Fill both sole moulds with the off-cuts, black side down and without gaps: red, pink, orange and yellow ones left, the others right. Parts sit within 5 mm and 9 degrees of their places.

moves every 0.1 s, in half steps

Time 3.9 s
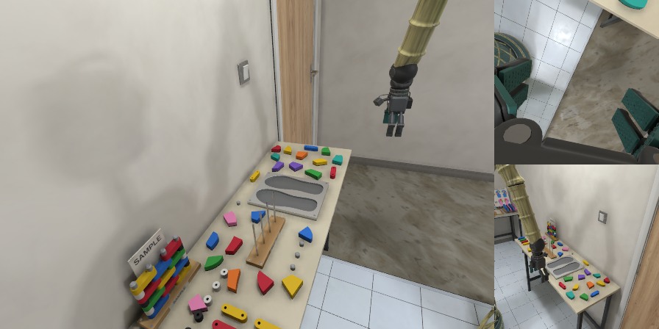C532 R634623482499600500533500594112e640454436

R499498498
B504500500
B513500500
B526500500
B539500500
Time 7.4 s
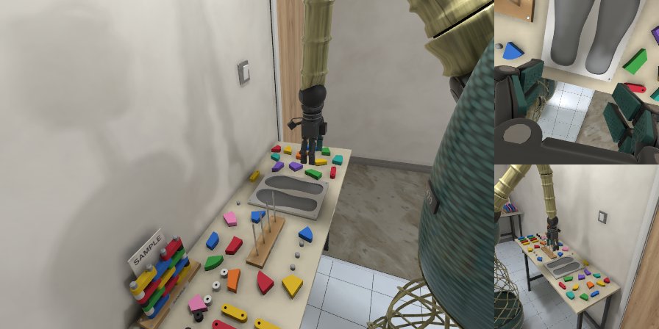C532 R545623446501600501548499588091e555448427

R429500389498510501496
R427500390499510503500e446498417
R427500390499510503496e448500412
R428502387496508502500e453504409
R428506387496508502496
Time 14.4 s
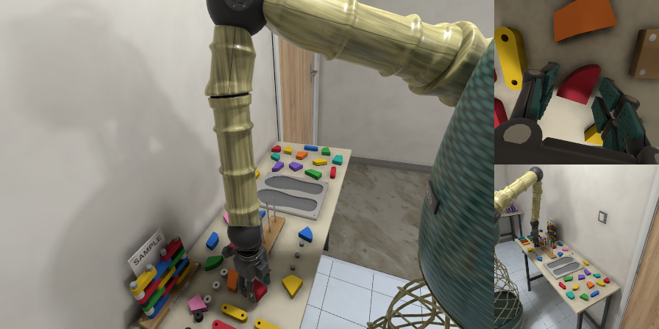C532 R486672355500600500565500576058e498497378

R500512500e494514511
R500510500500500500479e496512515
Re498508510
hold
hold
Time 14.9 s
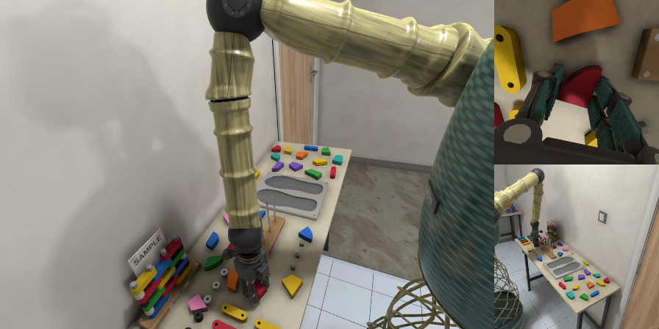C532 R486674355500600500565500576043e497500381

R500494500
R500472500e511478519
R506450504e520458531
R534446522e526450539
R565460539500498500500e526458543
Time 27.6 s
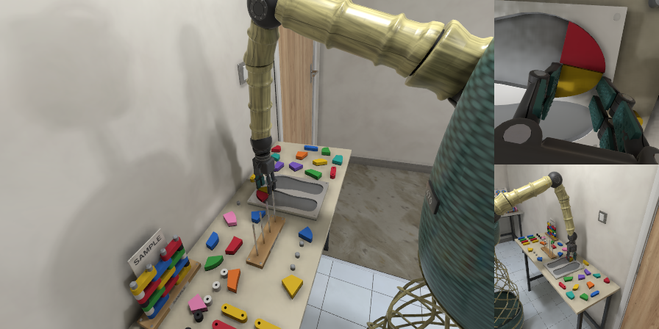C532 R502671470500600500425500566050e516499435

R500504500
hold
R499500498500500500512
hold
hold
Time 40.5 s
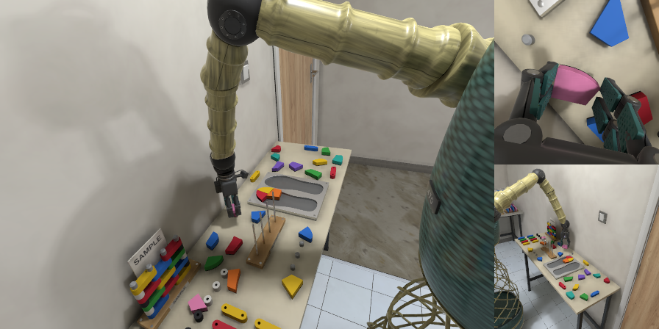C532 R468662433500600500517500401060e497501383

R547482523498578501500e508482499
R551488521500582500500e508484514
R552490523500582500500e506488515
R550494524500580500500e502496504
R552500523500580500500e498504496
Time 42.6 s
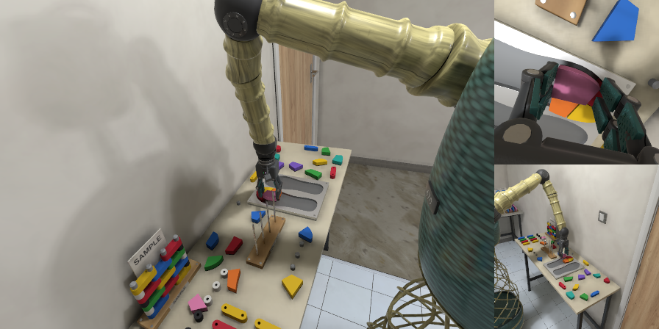C532 R505664450500600500406500534060e499500394

R499510498500502500500
R499520498
R499522503
R499516507
R500514504
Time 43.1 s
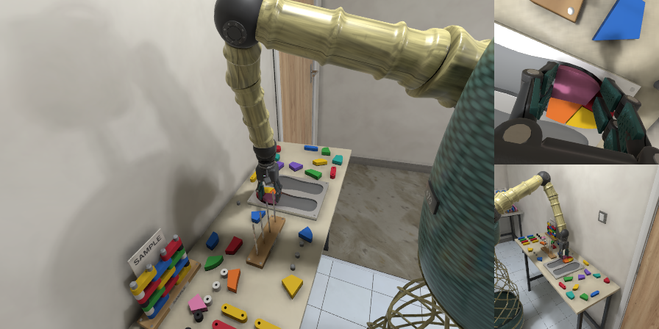C532 R505668451500600500406500535060e498504396

R500512500
R499510498
R497506499
hold
R500500500500500500513
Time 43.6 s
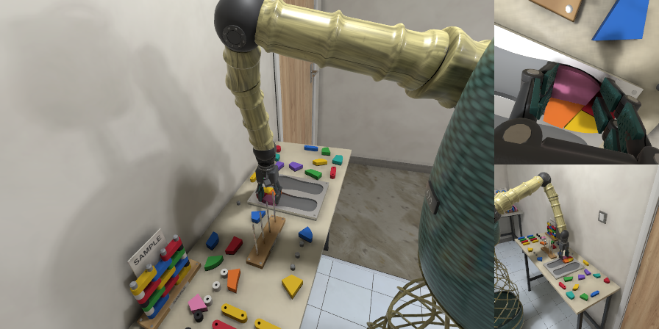C532 R504670451500600500406500535060e498506397

Re503494507
hold
hold
R499496498
R497482493500494500500
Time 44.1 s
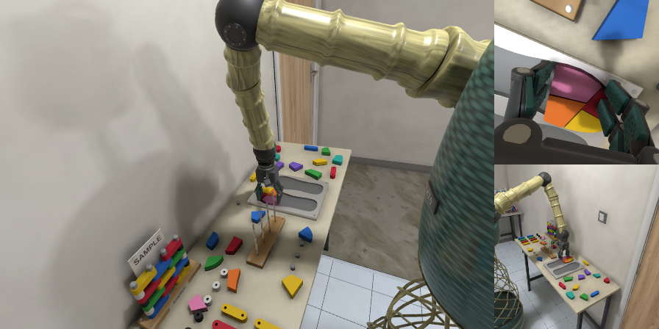C532 R504670451500600500406500535073e498505398

R493468488500484500500
R483468477500462500500
R473478464500440500497
R466488454500428500500
R466492452499424498496e503480477
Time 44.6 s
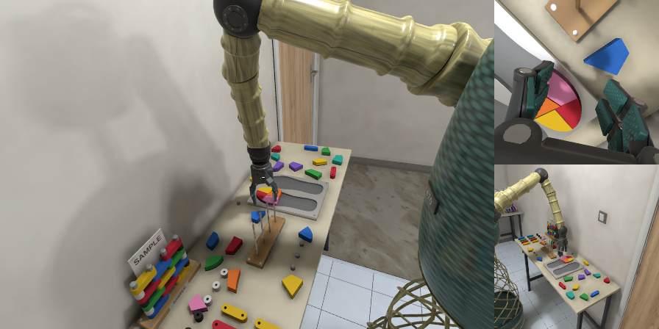C532 R498664442500600500401500487069e499498391

R467494451499424498500e503484483
R466494452500424500500
R466498452500422500500
R466498452500422500496
R466500452500424500500
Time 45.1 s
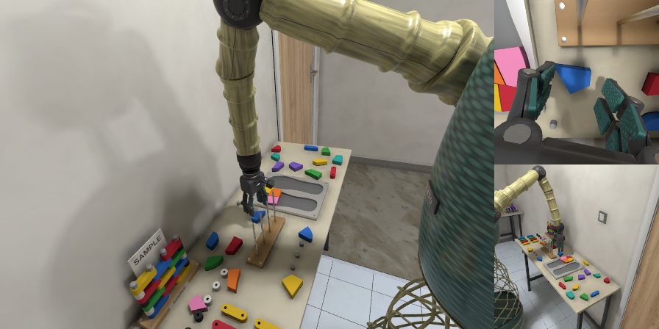C532 R489663429500600500435500424065e500494386

R466498452500424500500e504492494
R466500452499424498500e503490492
R466500452499424498496e502492490
R465500450500424500500e501494488
R465500450500424500500e501496488
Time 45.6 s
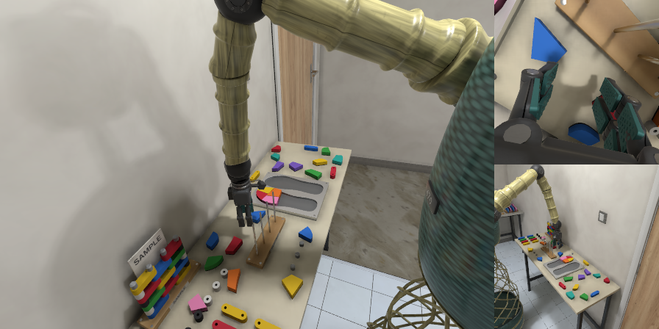C532 R480663416500600500501500400061e501492383

R466500452500424500500e500498489
R466502454500426500496e500500489
R471502458500432500500
R472502462499438498500
R477502467500446500500
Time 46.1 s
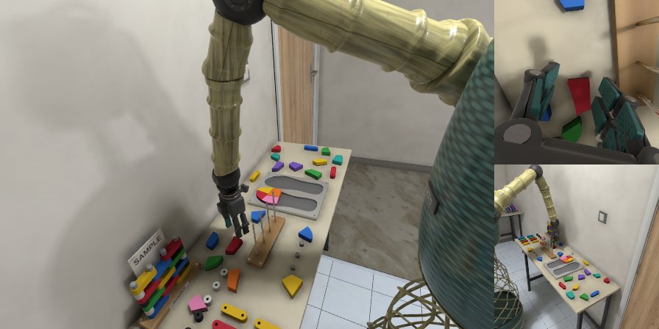C532 R472663405500600501561500421057e500492379

R480504469500454500500
R482504475500462500500
R485504480498470501500
R491506484498478501500
R495508489500486500500
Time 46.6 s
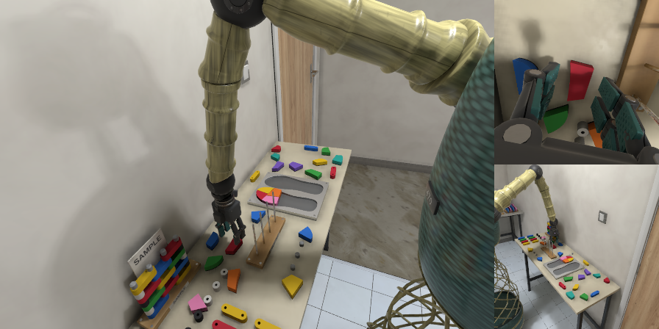C532 R468665400500600500582500442057e500493378

R498506495500492500500
R499500498500498500500
hold
hold
R503508503500500500494
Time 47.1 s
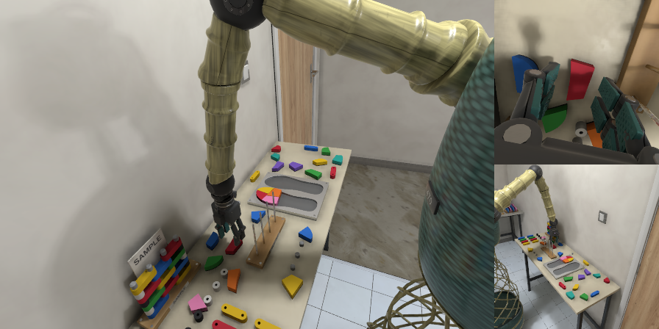C532 R468665399500600500583500444057e500494377

R506518504
R506524504
R503524501
R502524499
R502522499
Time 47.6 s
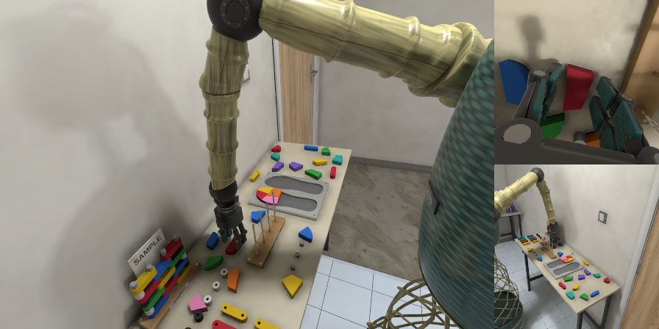C532 R469671400500600500583500444051e498499380

R500516500
R500510500500500500479
hold
hold
R500500500
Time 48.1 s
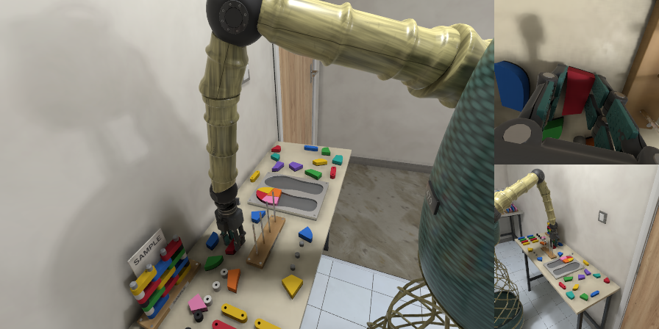C532 R469673400500600500583500444036e497501381

R500496500
R500472500
R502448504500504500500
R510442522500516500500
R521454543500528500500
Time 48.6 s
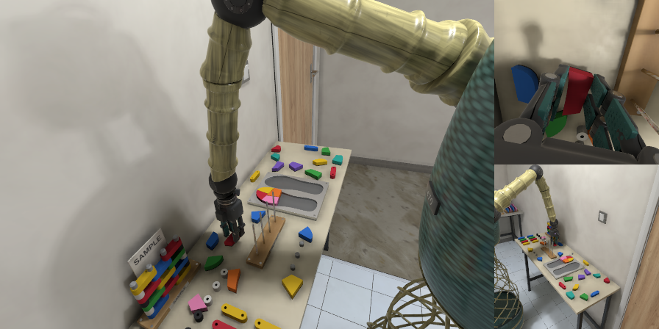C532 R470664403500600500578500438032e500494379

R534470568500542500500
R542484584500556500500e515482554
R550490589500562500500
R554494588500562500500
R558496582500562500500
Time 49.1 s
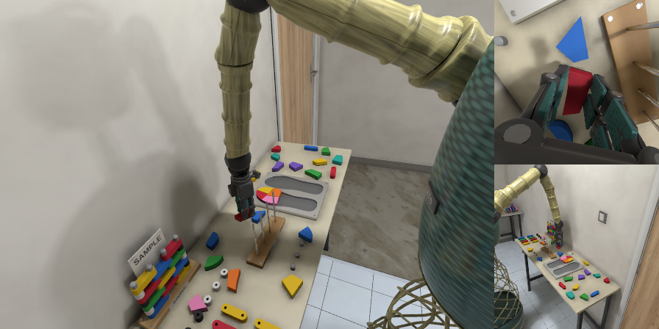C532 R483660425500600500536500407032e504488394

R563498577500562500500
R569498572500562500500
R577500566500562500500
R581500560502562499500
R583502553502560499500
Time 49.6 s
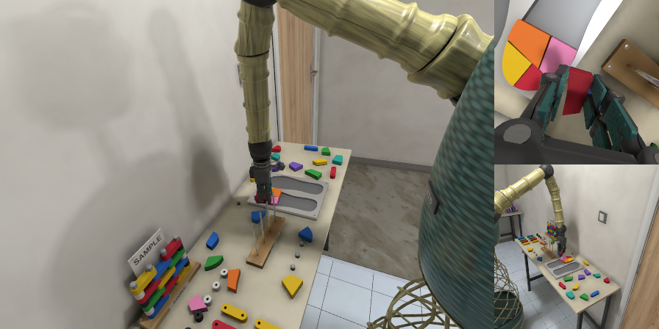C532 R502660443500600500479500402032e511487412

R581502545500556500500
R576504539500552500500
R569506533500544500500
R561506525502538499500
R552506519502532499500
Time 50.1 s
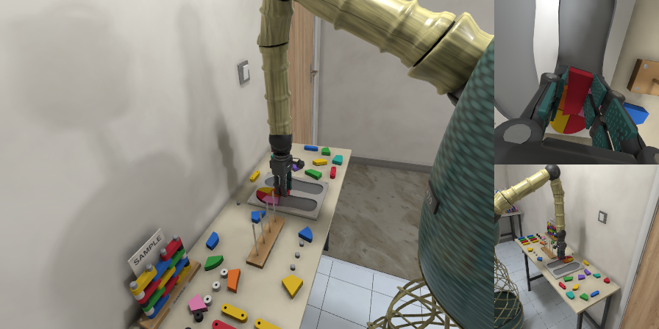C532 R520661452500600500440500420032e524485435

R540508515500526500500
R529510511499518498500
R518512507499510498500
R507506501
R504502498500502500500
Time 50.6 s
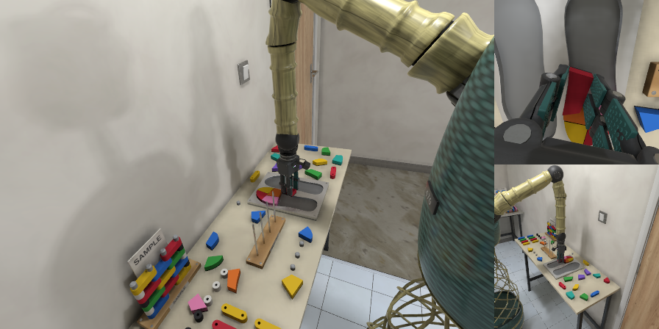C532 R526664455500600500431500428032e530487445

hold
hold
R497498499
hold
R499500498
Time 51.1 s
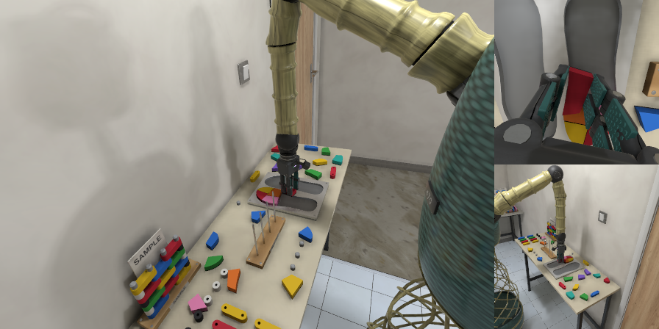C532 R526664455500600500430500428032e530487445

R498504496500498500500
R497510497500496500500
R497514499
R498514501
R498514501
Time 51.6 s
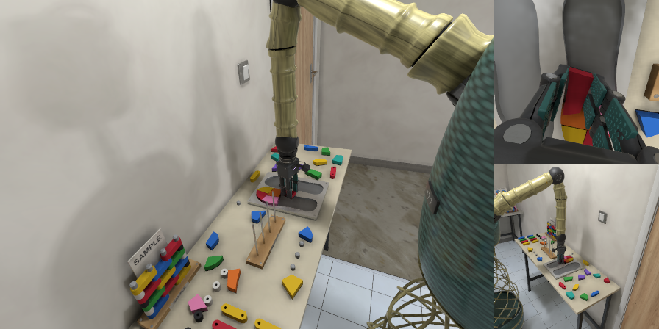C532 R525667454500600500432500427032e531489447

R496514502
R498512501
R498512501
R500514500
R501512502
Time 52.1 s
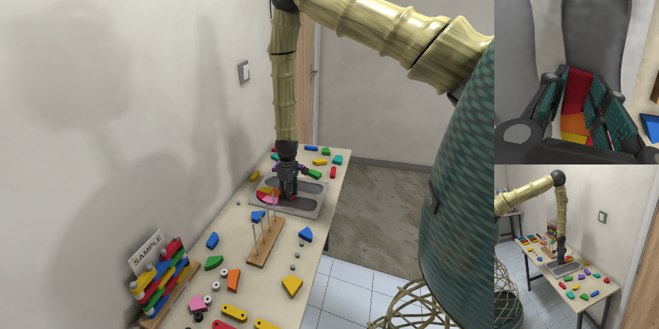C532 R525671455500600500432500427032e531493451

R503506501
R500502500
R499500498
R499500498500500500511
hold
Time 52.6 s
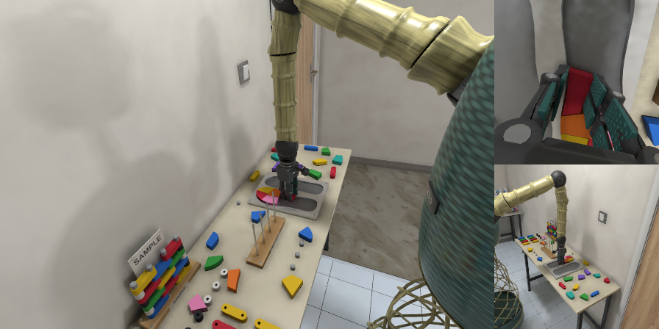C532 R525671455500600500432500427036e532494452

hold
hold
R499484498
R500460496501498502500
R502444475503490501500
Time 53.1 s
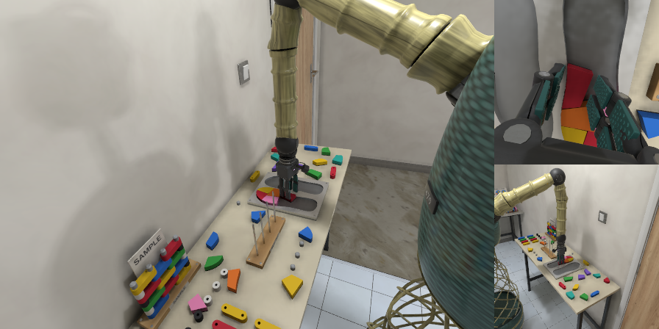C532 R525666454499600500433500426043e532490450

R510448443500476500500
R515460415499464498503
R515474401499456498500e520480506
R512484394499452498506
R509490391499450498500
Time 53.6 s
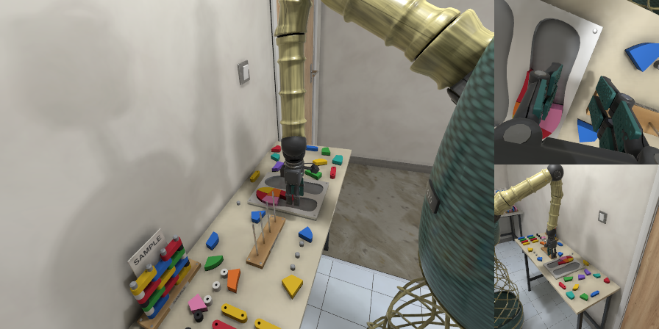C532 R528658430500600500465500406050e538482450

R505494388500450500503
R501496388500450500500
R495498391497450499503
R486500390497450499500
R482500390498450501503
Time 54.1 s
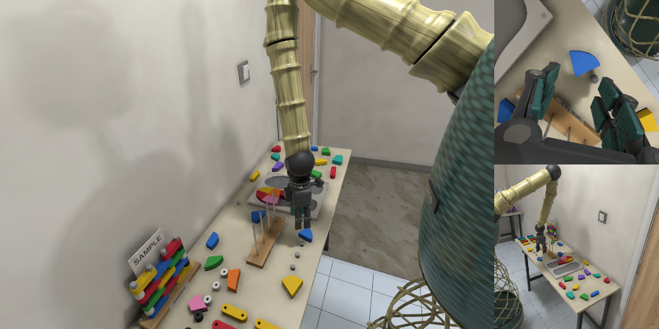C532 R527657401500600501511501401057e526484437

R476502390498450501500
R471502395499452498504
R466506397499452498500
R461506401498454501503
R463508411498458501500
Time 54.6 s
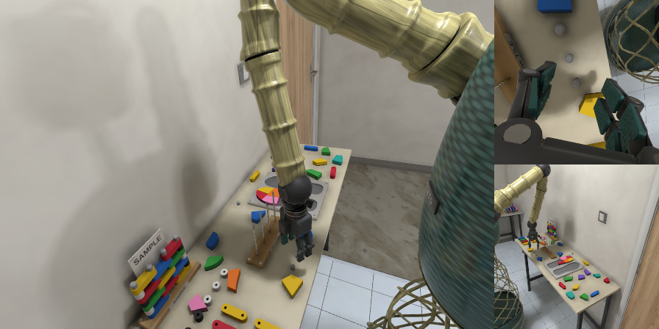C532 R519658373500600501553500415065e509485404

R469512424498464501503
R469514435498468501500
R474516446498474501500
R479518457500480500500
R487520471500486500500
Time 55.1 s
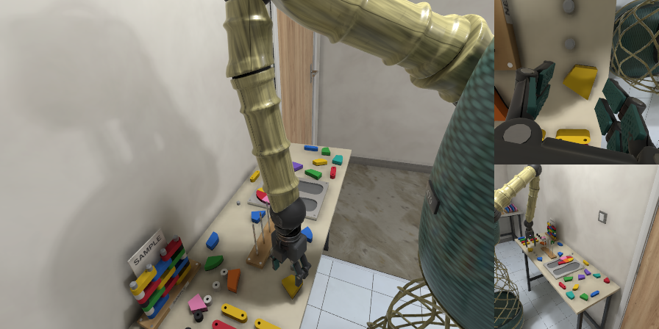C532 R512663358500600501573500431068e503487379

R490520483500490500500
R496516491
R498508496
hold
hold
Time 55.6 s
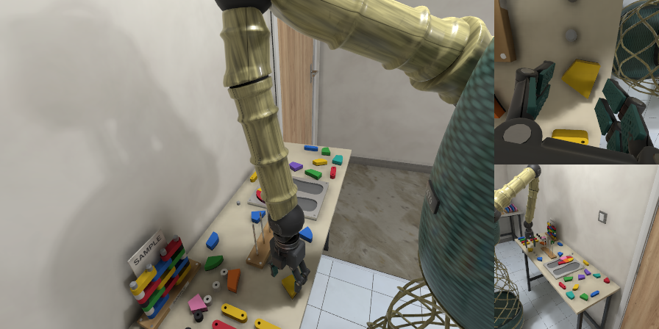C532 R512666357500600500575500434068e501490375

R505506502498498501496
R509516505
R507522506500498500500
R503522503
R501520497
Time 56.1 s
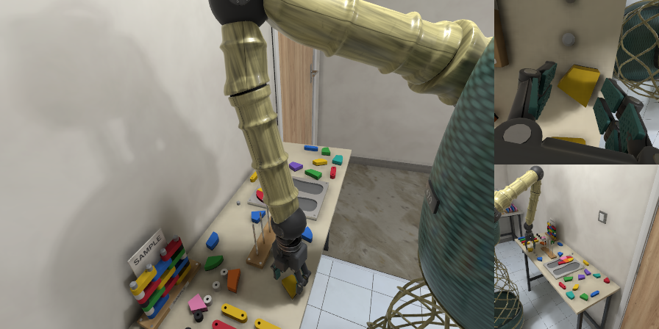C532 R513670358500600500576500435064e499495380

R499518498e493522518
R501514502e495520524
R501510502500500500479e496516521
R500504500
hold
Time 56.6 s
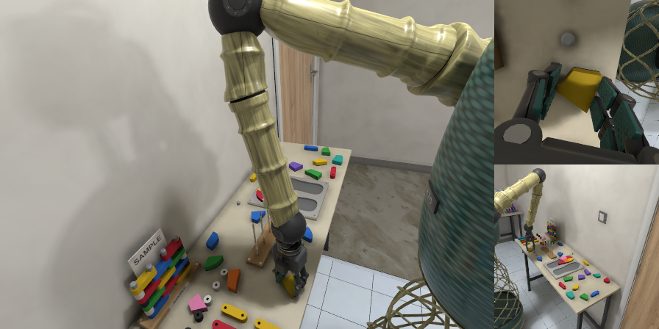C532 R513673358500600500576500435050e498499384

hold
hold
Re501506517
Re501510532
Re502512539
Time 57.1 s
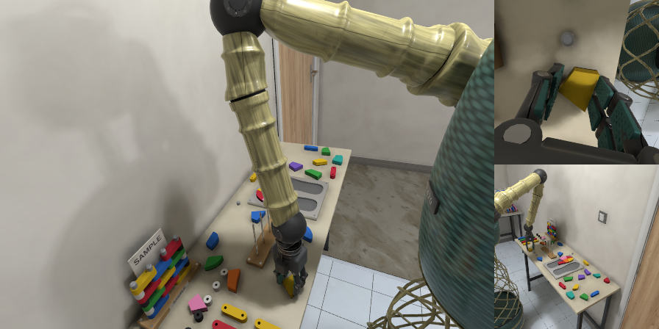C532 R513673357500600500576500435045e498500387

R501488502500500500497e507494525
R500458500e518456501
R500422500500502500500e535412476
R502390504500506500500e556382484
R502376514500512500500e576372513
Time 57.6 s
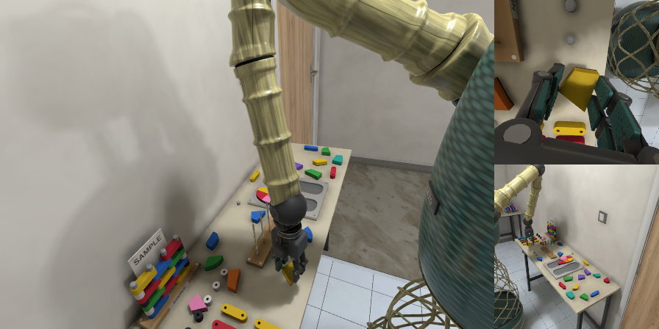C532 R513654358499600500574501433044e505484388

R503374527500522500500e586380547
R504384538499532498500e594390550
R504394549499542498500e597404556
R506408554499552498500
R506424563499560498500
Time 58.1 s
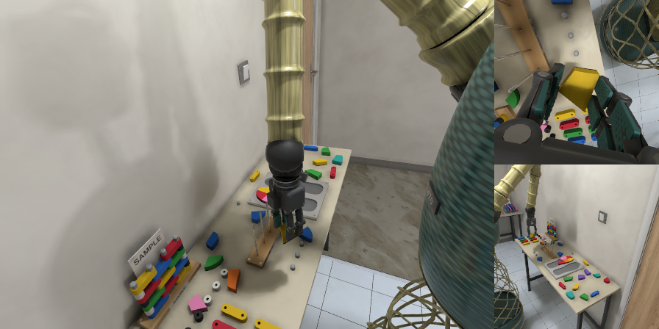C532 R514626370499600500544500410044e530457404

R506442574501566497500
R506456578502568499500
R506466578500570500500
R507474576502572499500
R507482580502572499500
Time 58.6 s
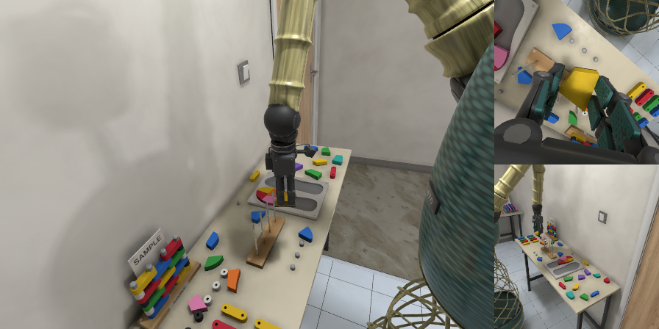C532 R515615391500600500481500402044e550448421

R506490583502572499500
R505494581502572499500
R507500580502572499500
R507506580503572501500
R507512580503572501500
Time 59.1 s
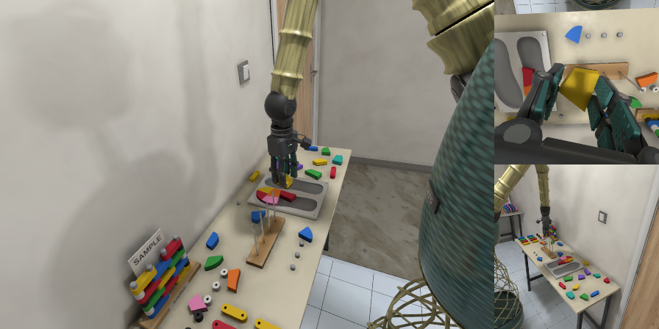C532 R517615410500600499429499430044e558446427

R504518579502572499500
R506526578502570499500
R505536576503568501500
R506546574503566501500
R504560568502562499500
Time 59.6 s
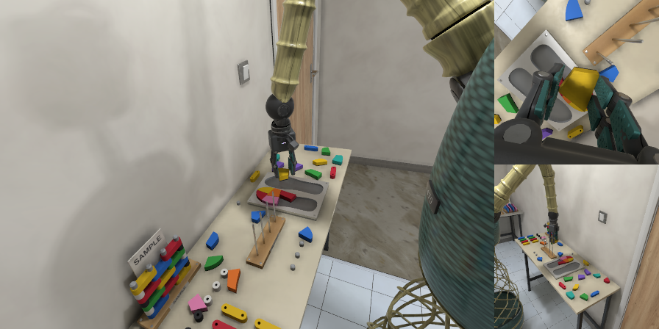C532 R518624431500600500401500488044e554452432

R505576561502556499500
R505588555503548501500
R503592542503538501500
R503590527502526499500
R503584516502516499500
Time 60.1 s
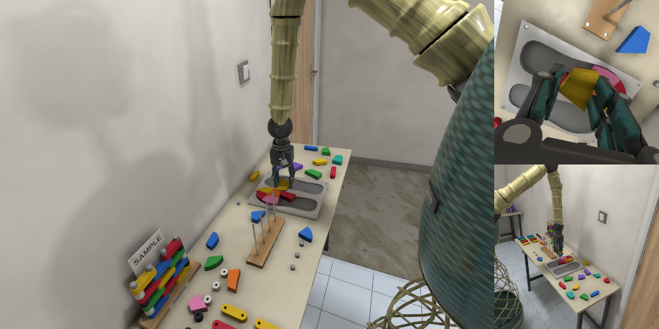C532 R519649445501600500405501531044e538471439

R501574508501510502500
R502562504
R501548502501502502500
R500534500
R499520498
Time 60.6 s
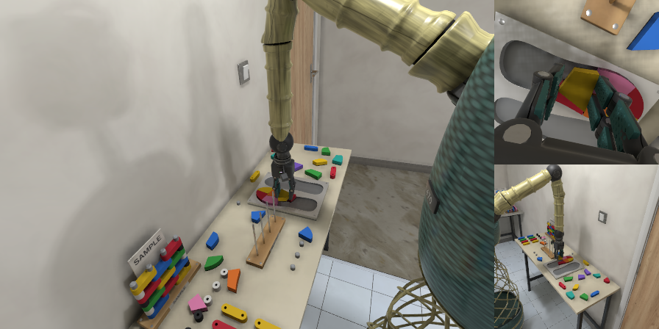C532 R519663446500600500406500534044e528485441

R501508497
hold
R500500500
R500500500
R498502501
R496504502500502500500
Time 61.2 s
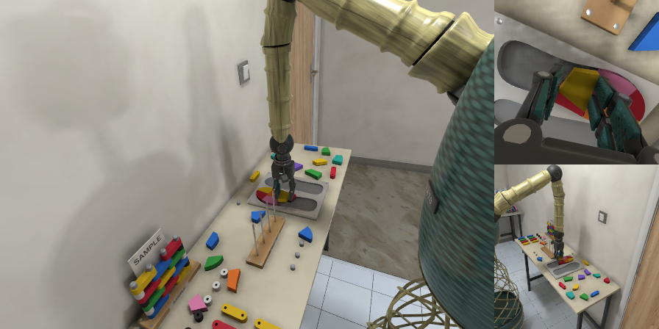C532 R519663446500600500406500534044e527486441

R496508502
R498512501500502500500
R500514500
R498514505
R497512508
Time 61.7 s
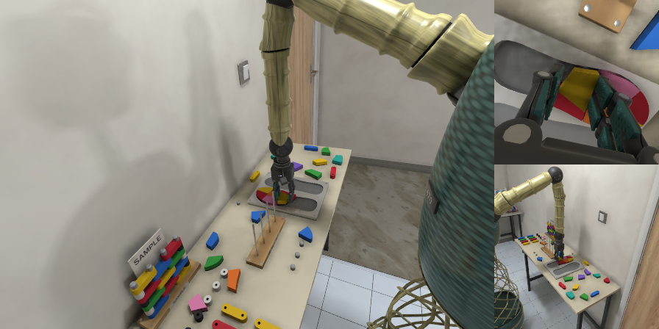C532 R518667447500600500407500535044e526490442

R500512504
R502512499
R501510497
hold
hold
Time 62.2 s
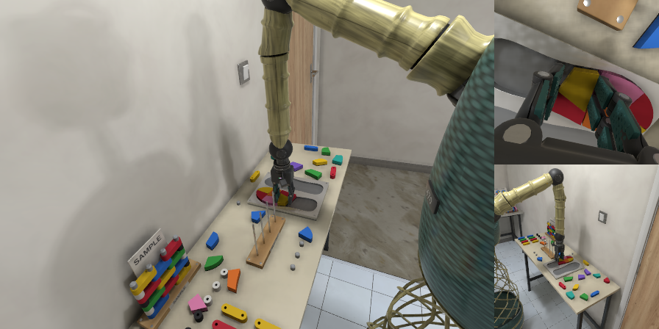C532 R518669448500600500406500535044e525492442

R500500500500500500512
hold
hold
hold
R499484498
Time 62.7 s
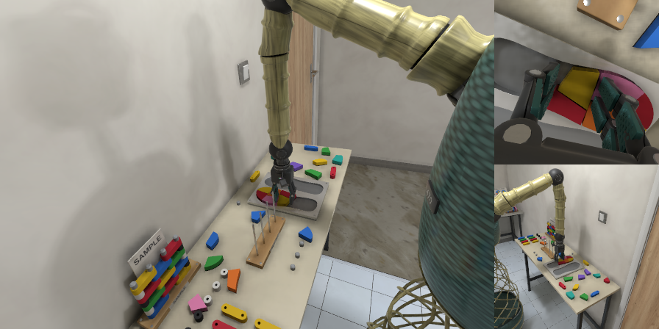C532 R518670448500600500406500535056e525492442

R499454498
R495420493
R491392484500502500500
R481378471500506500500
R468378457499508498500
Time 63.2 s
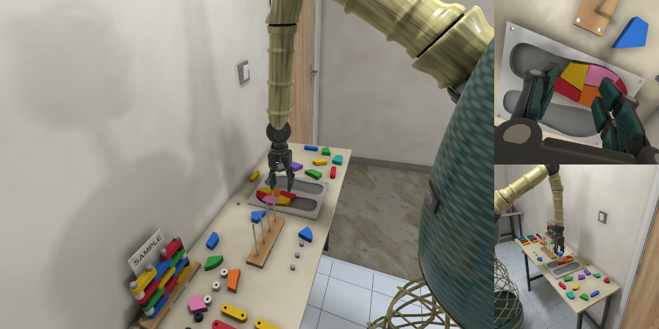C532 R516647445499600500407499537056e536472438

R457388442499508498503e543408439
R446404428499510498500e524424426
R436422415500514500500e509444422
R429438403500516500500
R426454397499516498500
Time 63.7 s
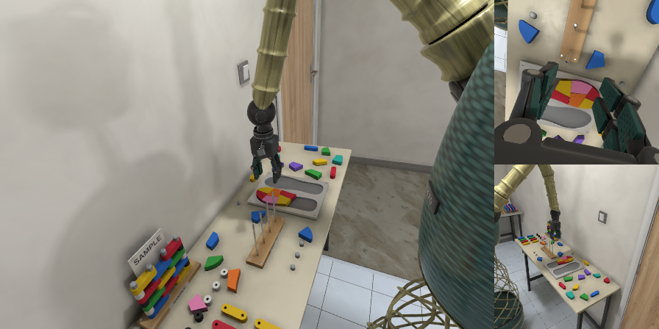C532 R504625428499600501411499546059e542453418

R425468393497516499500
R422480392498516501503
R421490391498518501500
R418498390498518501500
R418504390498516501500
